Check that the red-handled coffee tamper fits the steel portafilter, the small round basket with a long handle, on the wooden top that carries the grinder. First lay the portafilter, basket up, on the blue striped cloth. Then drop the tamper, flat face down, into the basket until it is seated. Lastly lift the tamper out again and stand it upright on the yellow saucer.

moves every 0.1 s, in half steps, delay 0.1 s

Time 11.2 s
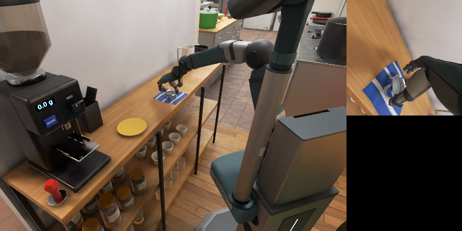C534 R492625509511593534408497538084t515497625i521596625m504596625e571549421

R472470404497488505500
R469474401496488507500
R467478398496488507500
R467480398496486507500
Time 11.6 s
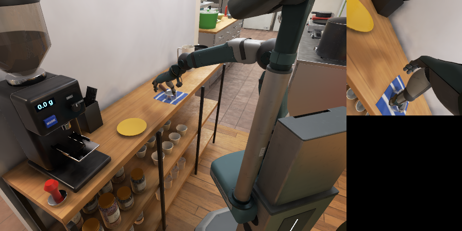C534 R486618490504594534405493531084t515497625i521596625m504596625e578546411

R468482397496486507500
R466482396494484507500
R466482396495484505500
R465484398495484505500
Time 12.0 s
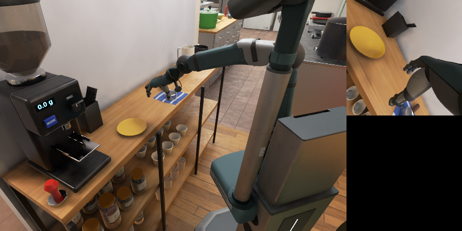C534 R479614468495595532403488521084t515497625i521596625m504596625e584544405

R464484396494482507500
R464484396494482507500
R464486396494482507500
R464488396493482505500
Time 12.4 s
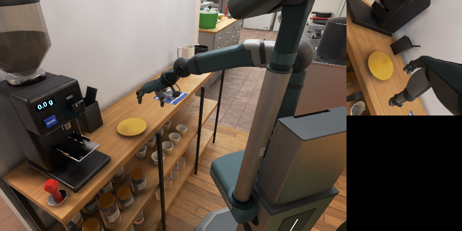C534 R472610447488595528402485509084t515497625i521596625m504596625e588544402

R464486396493482505500
R462486395492482507500
R462488395492482507500
R459488397493482505500
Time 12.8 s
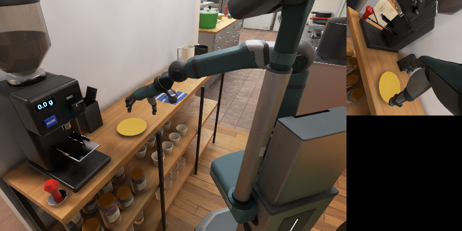C534 R465607426481596522402481497084t515497624i521596625m504596625e588544401

R459490397493482505500
R458490396493484505500
R457490398493484505500
R455492400493484505500
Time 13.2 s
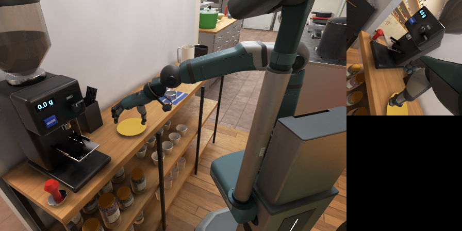C534 R456605405476596515404478485084t515497624i521596625m504596625e583544401

R453494399495484505500
R450494401495486505500
R448496402493486505500
R445498406493488505500
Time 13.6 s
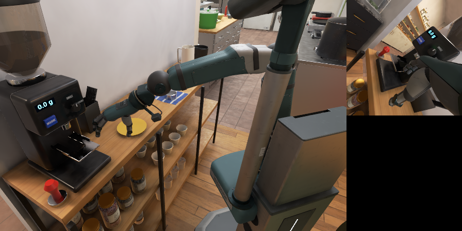C534 R446603384472596508406475476084t515497624i521596625m504596625e574546399

R440500409495488505500
R435502414495488505500
R430506419497490505500
R425508422497492505500
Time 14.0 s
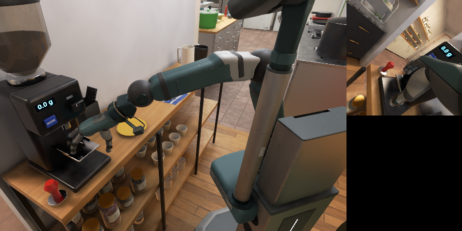C534 R433603365469595502409471469084t515497624i521596625m504596625e560549395

R424512428497492505500
R426516436499494506500
R441522452499494506500
R460526469
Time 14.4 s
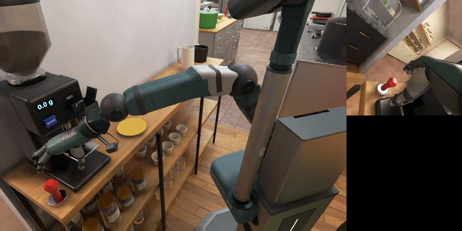C534 R417605350466594499412468464084t515497624i521596625m504596625e544558388

R481518485
R493506496
R500498500500500502500
hold
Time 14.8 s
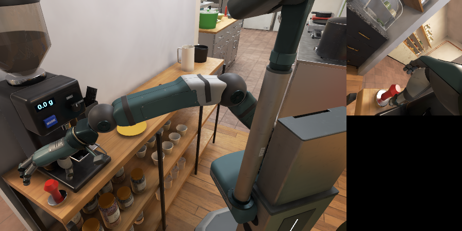C534 R412609345465594498413467463084t515497624i521596625m504596625e538563386

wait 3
R500500500
R498500500
hold
hold
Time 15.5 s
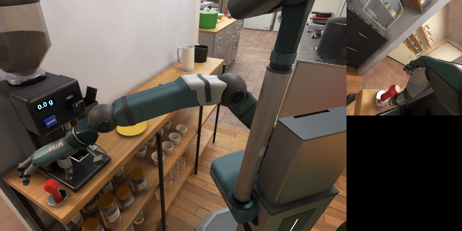C534 R411609345464593498414466463084t515497624i521596625m504596625e538563386

hold
R494512509500502500500t500511500i500488500m500488500
R486528515
R484542515500502500500t500511500i500490500m500490500
R487548511500502500500t500508500m500497500
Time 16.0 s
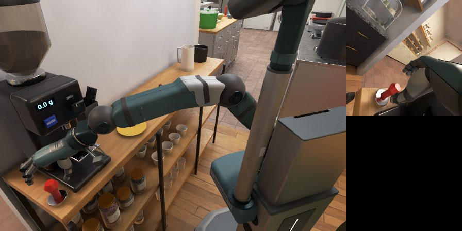C534 R410612347464593499413466464067t515505625i521587626m504587625e537564386

R490540506t500502500m500498500
R493530503t500509499i500493499m500496499
R498514502t501520497i500485498m500492499
Rt500498500i500502500m500501500
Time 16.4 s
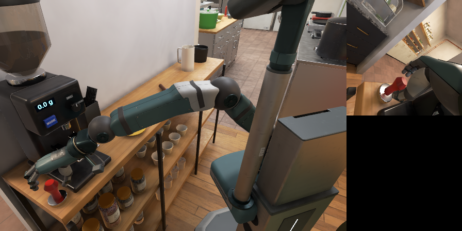C534 R408620348464593499413466464055t515512624i521581625m504583625e534566386

hold
R500500500t499487501m500504501
Rt500495500
hold
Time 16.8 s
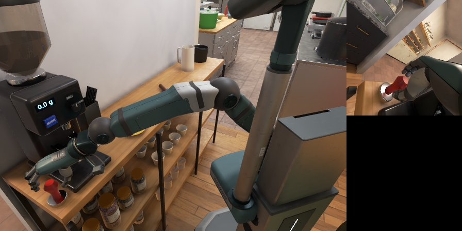C534 R408621349464593499413466464056t515512625i521583625m504583625e534566386

Rt500513500i500488500m500488500
hold
Rt500512500i500488500m500487500
Rt500509500m500494500
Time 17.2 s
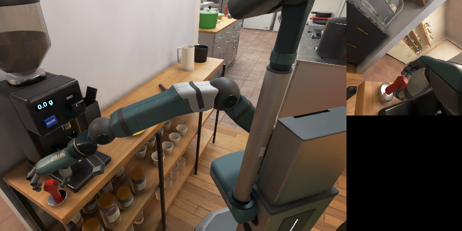C534 R408621349464593499413466464040t515519625i521574626m504574626e534566386

Rt500498500i500494500m500495500
Rt501511497i500491498m500496498
Rt502526492i499483495m500492497
Rt504535487i499479492m500490496
R502490500
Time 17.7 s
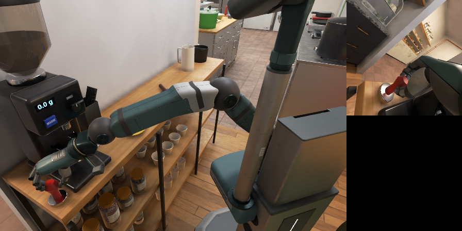C534 R408621349464593499413466464030t515523624i521568625m504568625e534566386

R506472499t504536487i499477492m501488496
R524452501498500500500t503534487
R552440504496500499500t503532488i499478492m501489496
R576440509496502499500t503528491i499481494m501490497
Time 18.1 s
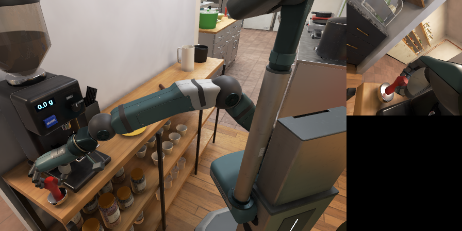C534 R410616349465594499413466465029t515524624i521568625m504568625e537564386

R589446516494502499500t502525492i499483495m501491497
R593456531496504499500t502523493i499484495m501492497
R592464547497506497500t501521494i499486496m500493497
R584472564497510497500t501519495m500493498
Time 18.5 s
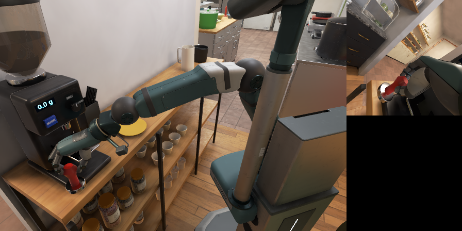C534 R427606352465593496412465467029t515524624i521568625m504568625e554553391

R575480576498512498500i500487497
R567486585500514498500t501521495
R562490592500516498500t501522494i499486496
R556492597500516498500
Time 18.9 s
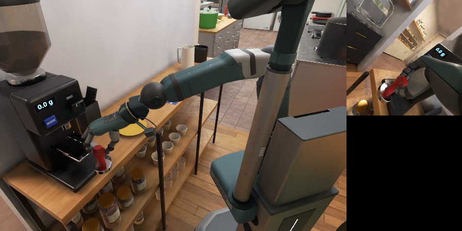C534 R444601367465594497410465475029t515523624i522568626m504568626e572546397

R552494600500518498500t501520494i499487496
R545496602500520498500
R542498604502520498500
R542498606502522498500t502522494
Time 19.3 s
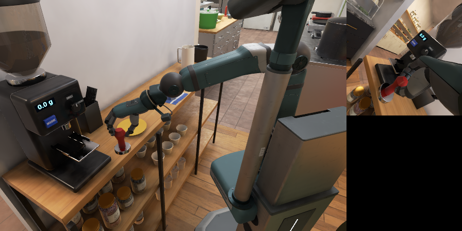C534 R455601387465594501407466487029t515523624i521568626m504568626e586544401

R540498607502522500500t502524493i499485495m501493497
R537500609502524500500m501492497
R537500609502524498500
R535500610502524498500t502525492
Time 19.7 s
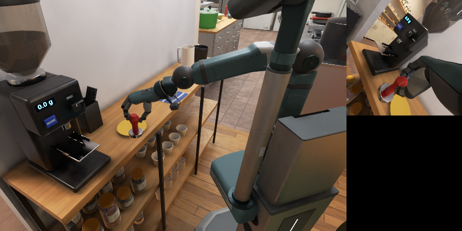C534 R463601409466594507406466502029t515523624i521567625m504567625e595544401

R535500610502526498500t503526492i499484495
R535502610502526498500
R535502610502526498500
R532502612502526498500
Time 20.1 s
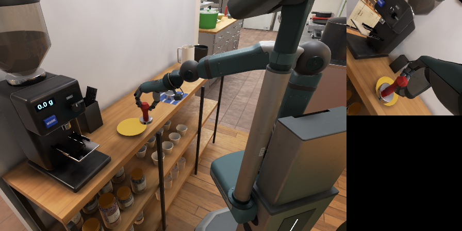C534 R470601431468594514408466518029t515523624i521567625m504567625e598544399

R532502614502526498500t502525493i499485495
R532502612504524499500
R532504612504524499500
R532504612502524500500t502523493m500493497
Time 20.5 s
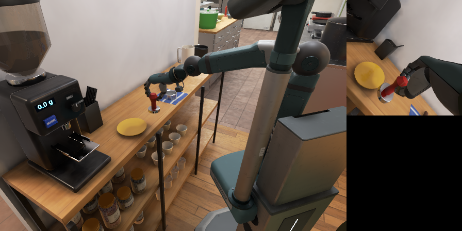C534 R477602453472594520412467534029t515523624i521567625m504567625e596544398

R532504612502524500500
R532504612502522498500
R532504612502522498500t502525493
R532504614502522498500
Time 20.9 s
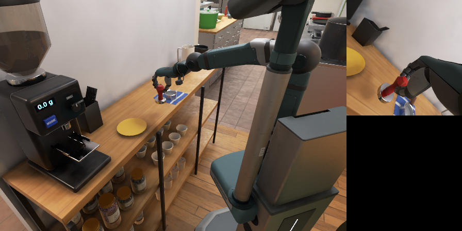C534 R483604475476594525419466548029t515523624i521567625m504567625e590544400

R532506612502520498500
R531508609502520498500
R531510607502518498500
R528514594504516499500
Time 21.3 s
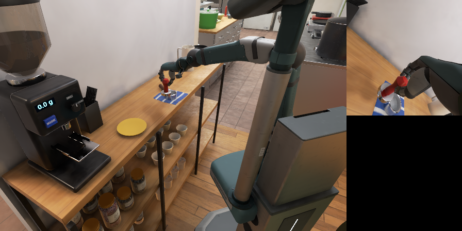C534 R489606498481594529427467559029t515523624i521568625m504567625e583545407

R522518575502512500500
R516514549502508500500
R509506523
R507498508
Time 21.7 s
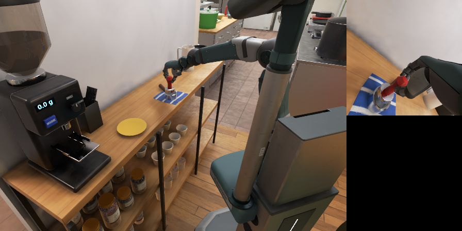C534 R493609513484594531432467565029t515523624i521568625m504567625e578546415

hold
hold
R500498500
R500500498
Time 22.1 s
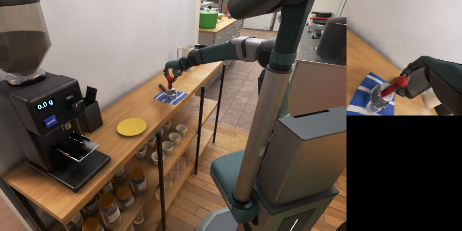C534 R494609514484593532432466565029t515523624i521568625m504567625e578546415

R500506498500498498500
R501514496501498496500
R501518496
R503518497
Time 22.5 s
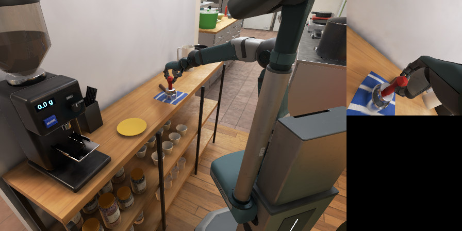C534 R494611514485593532431467565029t515523624i521568625m504567625e578546415

R503516497502500500500
R503516497504500501500
R501516496504500501500
R501514496
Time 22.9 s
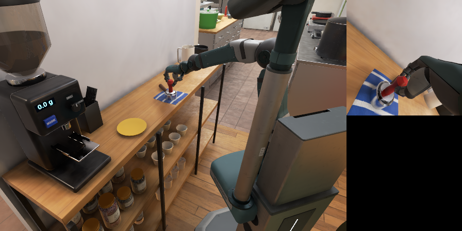C534 R494615513485593533431466564029t515523624i521568625m504567625e578546416

R502508498502500500500
hold
R500500500t501526492i499484495m501492498
hold
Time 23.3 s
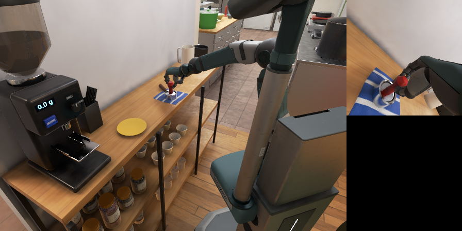C534 R494617513484592535431464563029t515523624i521568625m504567625e577546416

R500502500t501520495i500487497m501494498
Rt500507499i500496499m500498499
Rt500499500i500501500m500501500
Rt500497500i500503500m500503500
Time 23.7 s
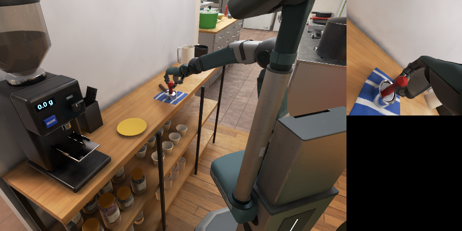C534 R494617513484592535431464563031t515522625i521568625m504568625e577546416

Rt500495500i500505500m500505500
Rt500491500i500511500m500511500
Rt500493500i500508500m500509500
Rt500497500m500505500
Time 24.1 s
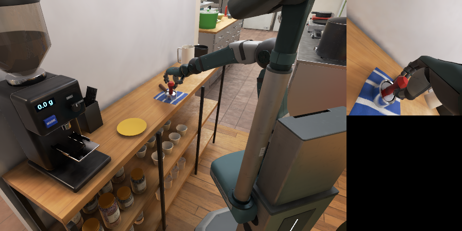C534 R494618513484592535431465563047t515515625i521577626m504577625e577546416

hold
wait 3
Rt500514500i500488500m500488500
hold
Rt500505500i500495500m500495500
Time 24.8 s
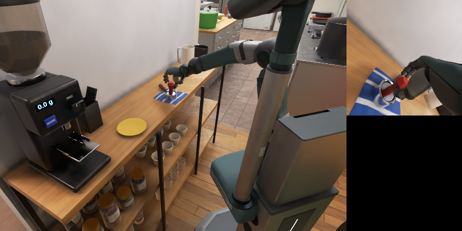C534 R494618513484592535431465563037t515520625i521573626m504573626e577546416

Rt500508498i500497499m500500499
Rt502522493i499488496m500496498
Rt503534487i499480493m500491496
R500488500t503534486i499478492m501490496
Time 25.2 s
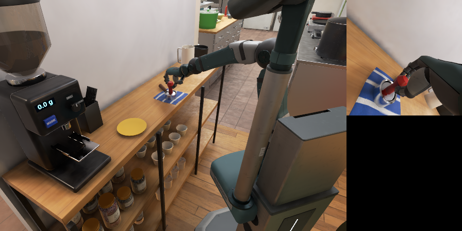C534 R494618513484592535431465563030t516525624i521570625m504570625e577546416

R500472500t503535486i499475491m501488496
R495454493
R490444481500496500500
R478450460500492500500t503533487i499476492
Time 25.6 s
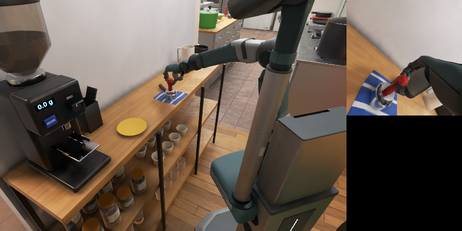C534 R493612512484593534431465563029t515526624i521570625m504569625e578546415

R465468437500486500500t503531488i499478493m500489496
R454484420500482500500t503530490i499479494m500490497
R448494413500480500500t503528490i499480494
R446498410500480502500t502527491i499481494m501491497
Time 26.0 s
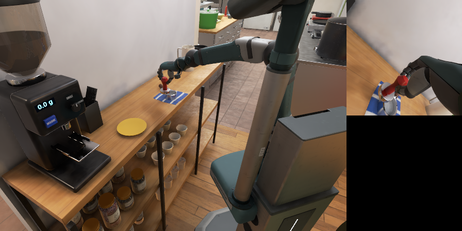C534 R485606498481593533424465555029t515526624i521570625m504569625e581545410

R445502408500480502500t502525491i499482494m501492497
R443504407500478500500t502524492i500483495
R443504407500478500500
R445504408498478500500t502527491i499482494m500491497
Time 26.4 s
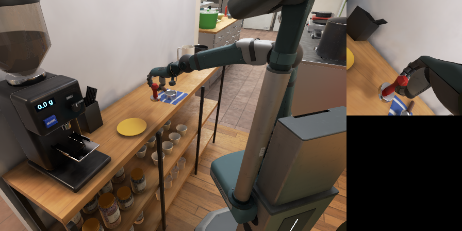C534 R474607480475592530417464542029t515525624i522569625m504569625e582545406

R445504406498478500500t502528490i499481494
R443506407500478502500
R443508407500478502500i499481494
R445510408500478502500
